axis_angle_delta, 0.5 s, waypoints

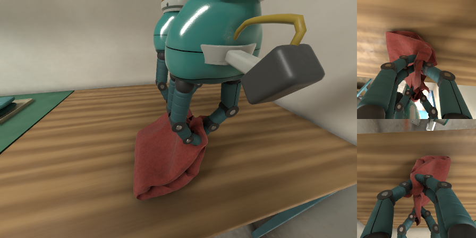R 339 -2 130, 11 5 -99, -37 93 0, 0, tips 0 -11 145, 12 4 146, -12 6 148. L 436 40 133, -8 2 -100, 37 -93 -5, 0, tips 0 11 146, 12 -7 147, -12 -5 146. Base. Head 7 36. Camera 195 10 254, 81 10 -58, 12 -99 0

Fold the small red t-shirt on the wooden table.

right position: -0.3 1.1 1.5; rotation: -0.84 0.10 -0.54 0.1; thumb: 0.0 2.6 -1.5; index: 0.0 -1.9 -1.0; middle: 0.0 -2.3 -1.3
left position: -0.4 1.1 1.4; rotation: -0.94 -0.30 0.13 2.4; thumb: 0.0 -3.0 -1.8; index: 0.0 2.4 -1.3; middle: 0.0 2.1 -1.2
base: 0.0 0.0 0.0
head: -0.1 0.0
